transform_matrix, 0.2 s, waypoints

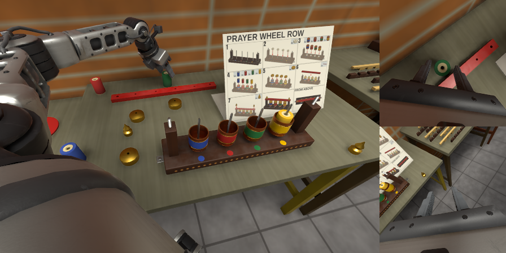R 413 -339 1017, 70 10 -71, 15 -99 0, 43. L 543 524 827, 50 1 -87, 1 -100 0, 55. Base. Head 38 47. Camera 103 50 1170, 54 43 -73, 62 -78 0
right matrix: 0.699 0.148 0.700 0.413 0.104 -0.989 0.105 -0.339 0.708 0.000 -0.706 1.017; gripper: 0.043
left matrix: 0.866 0.012 0.499 0.543 0.011 -1.000 0.005 0.524 0.499 0.001 -0.867 0.827; gripper: 0.055
base: 0.000 0.000 0.000
head: 0.668 0.812

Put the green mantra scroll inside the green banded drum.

left gripper: 0.051
